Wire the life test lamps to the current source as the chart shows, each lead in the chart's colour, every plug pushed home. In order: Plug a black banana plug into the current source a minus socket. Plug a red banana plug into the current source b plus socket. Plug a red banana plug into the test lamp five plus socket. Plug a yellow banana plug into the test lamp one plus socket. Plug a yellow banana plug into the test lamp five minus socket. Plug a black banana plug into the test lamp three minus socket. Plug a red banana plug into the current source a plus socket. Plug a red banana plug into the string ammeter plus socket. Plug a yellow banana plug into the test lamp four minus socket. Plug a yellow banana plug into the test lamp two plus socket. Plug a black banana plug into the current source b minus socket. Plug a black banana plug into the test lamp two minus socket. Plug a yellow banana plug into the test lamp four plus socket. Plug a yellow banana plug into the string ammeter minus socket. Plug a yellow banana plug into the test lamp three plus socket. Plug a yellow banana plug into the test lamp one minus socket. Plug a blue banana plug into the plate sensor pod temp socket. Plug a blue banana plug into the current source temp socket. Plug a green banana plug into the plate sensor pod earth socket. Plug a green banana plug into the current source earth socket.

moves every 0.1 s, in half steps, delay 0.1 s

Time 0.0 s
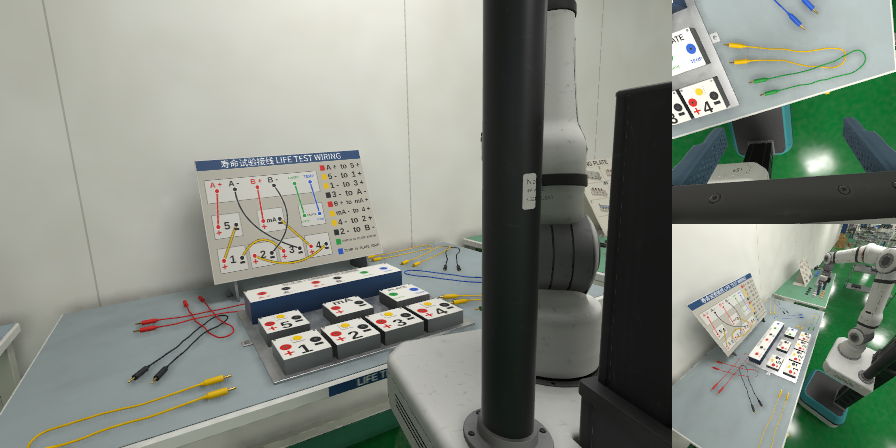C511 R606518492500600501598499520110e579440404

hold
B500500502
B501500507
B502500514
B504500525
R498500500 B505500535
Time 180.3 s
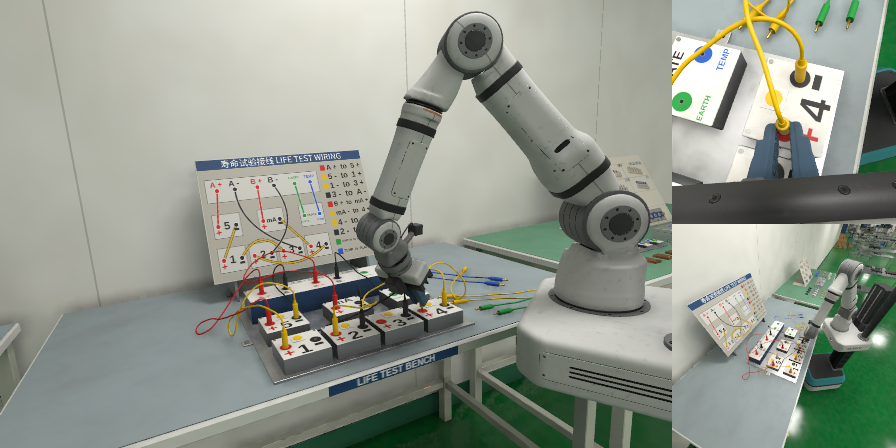C511 R544588465541582540570500429011e564458438

R500520502
R500524502
R500524502
R500522502
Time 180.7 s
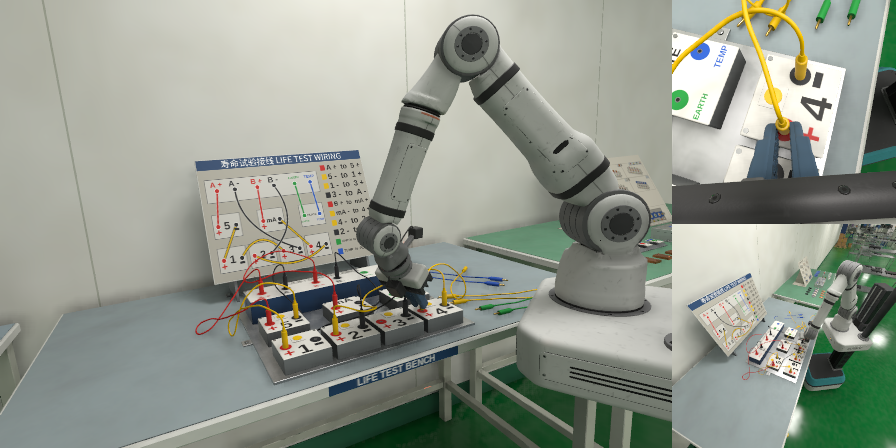C511 R544590465541581541570500429011e562459438

hold
R500506502
R498500500
R498498500
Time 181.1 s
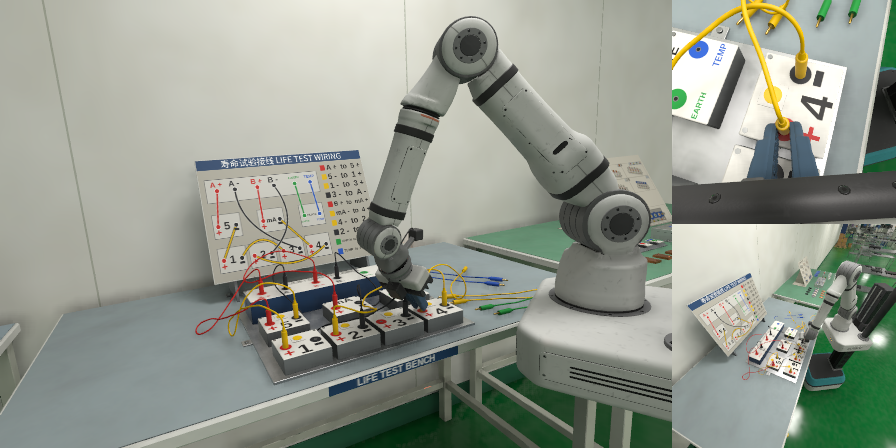C511 R544591465541582541570500429011e562460438

hold
hold
R498498500500500500512
hold
hold
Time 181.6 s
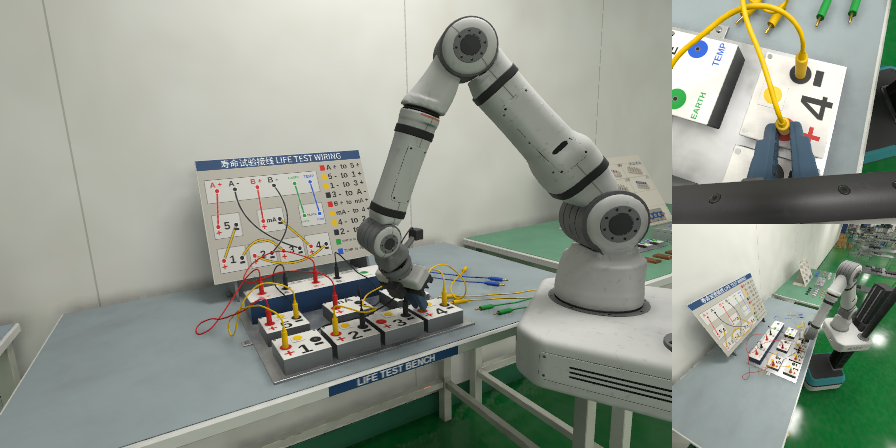C511 R544591465541582540570500428018e562460438

hold
R498490496
R491476491
R484460486
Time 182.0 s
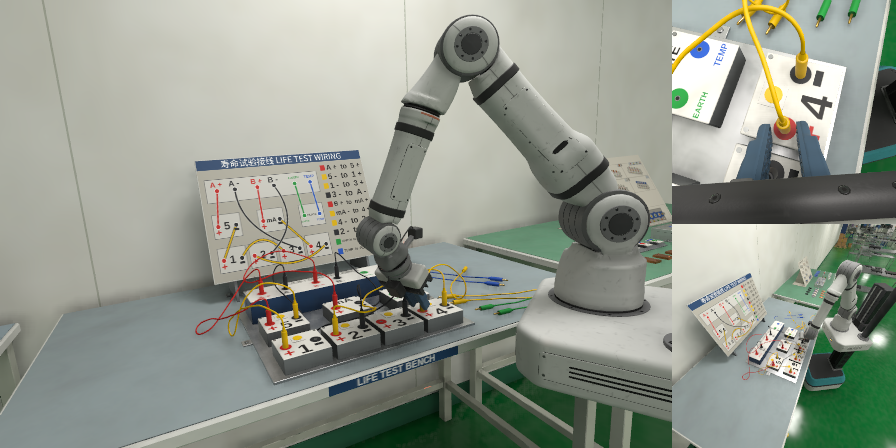C511 R544589465541582540570500429023e564458438

R482450482
R482448482
R484454484
R489454491500496500500
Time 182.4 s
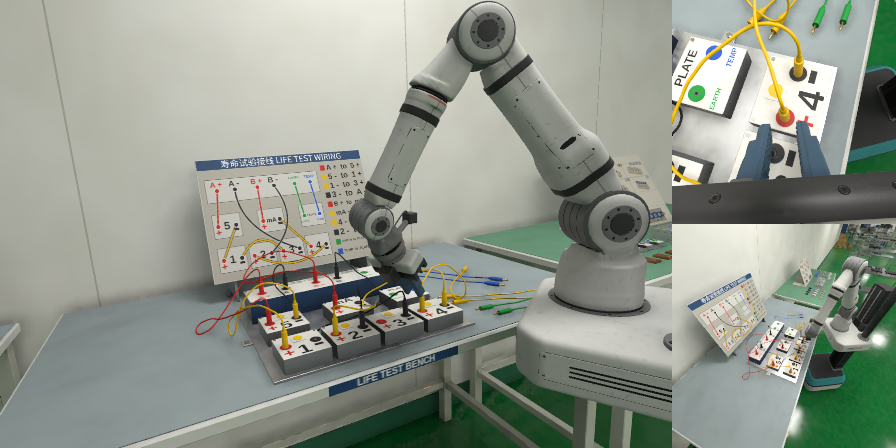C511 R540579461541582540570500429023e569454435

R496448502496488502500
R506450515491476507500
R513462529485460512500
R517476538481450512500
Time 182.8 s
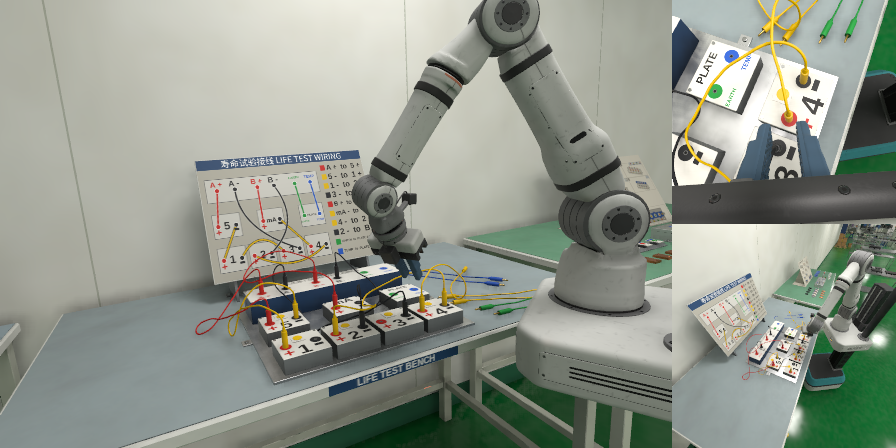C511 R540569464530586541581500441023e582447436

R519484542479448512500
R521490544477448511500
R523492546477446509500
R525494545477448507500
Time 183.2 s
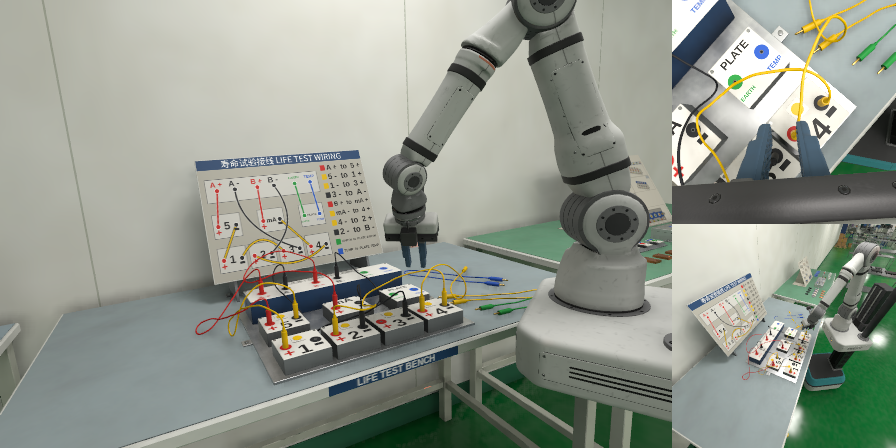C511 R544567471512593536595500470023e595442438

R527496545478450503500
R527496543478450501500
R527498543478452499500
R529498545478452499500
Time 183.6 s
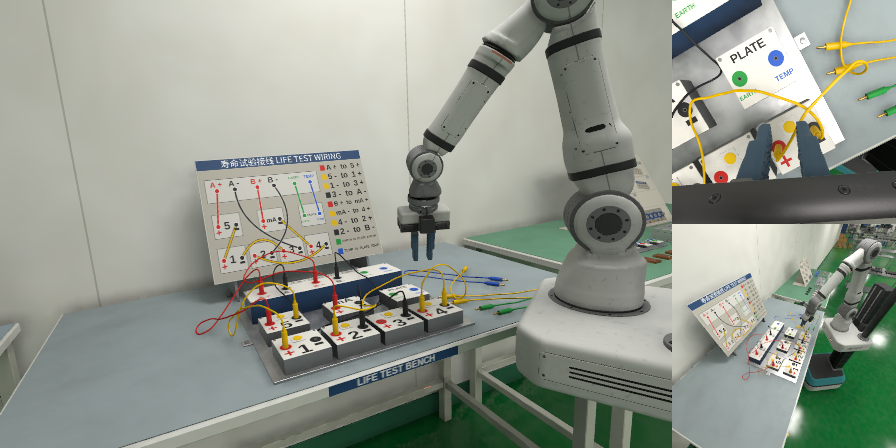C511 R549566481499597523600500505023e606440441

R532498547477450497500
R534496548477448495500
R538498552477446491500
R538500554479444488500
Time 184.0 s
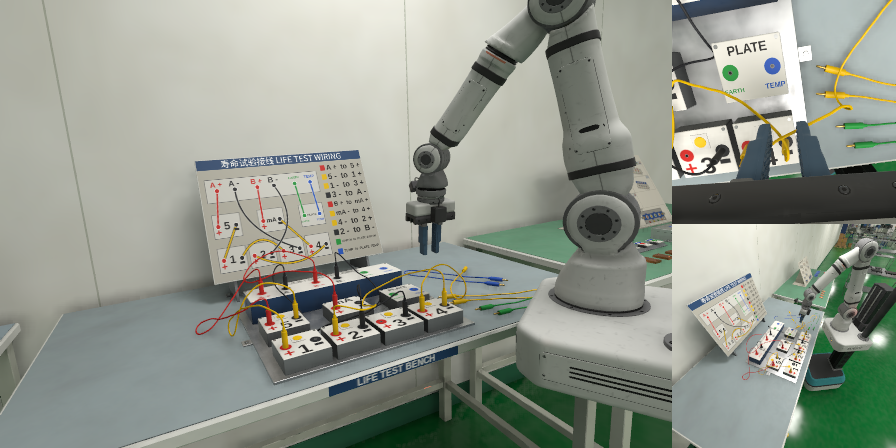C511 R556566491497600506592501538023e608440445

R541500556480444486500
R541500556482446484500
R543500555482446484500
R543500557484446482500
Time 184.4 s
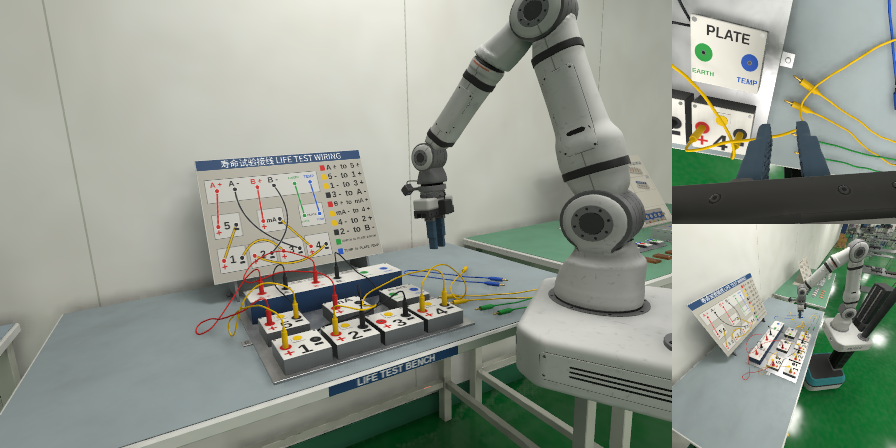C511 R564566502507599493571500570023e605442455

R545500559488446479500
R545500561489446477500
R545502561489446477500
R546502563491448477500
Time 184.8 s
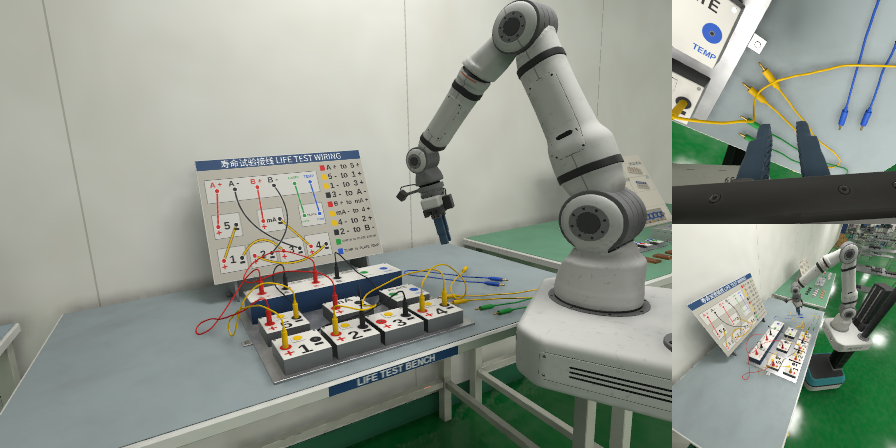C511 R575566516527596489536500593023e600447467

R546502563495448476500
R544502565499446476500
R542504566499446476500
R540506566501446476500
